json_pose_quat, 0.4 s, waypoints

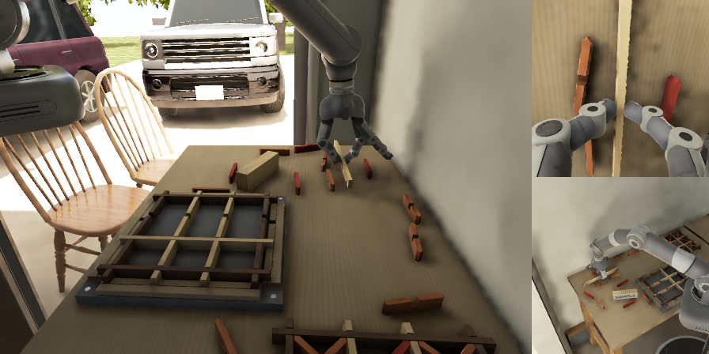R 740 -189 45, 7 -5 -100, 77 -63 9, 6, tips 0 -16 176, 30 115 166, 0 13 178, -30 115 165. Base. Camera 92 -755 396, 51 74 -44, 82 -58 -3
{"arm": {"position": [0.740, -0.189, 0.045], "rotation": [0.038, 0.902, 0.430, 0.020], "gripper": 0.006, "thumb": [0.000, -0.016, 0.176], "index": [0.030, 0.115, 0.166], "middle": [0.000, 0.013, 0.178], "ring": [-0.030, 0.115, 0.165]}, "base": [0.000, 0.000, 0.000]}

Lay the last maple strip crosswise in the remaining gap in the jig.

{"arm": {"position": [0.673, -0.195, 0.097], "rotation": [0.038, 0.843, 0.536, 0.022], "gripper": 0.000, "thumb": [0.000, -0.012, 0.175], "index": [0.030, 0.115, 0.165], "middle": [0.000, 0.006, 0.176]}}
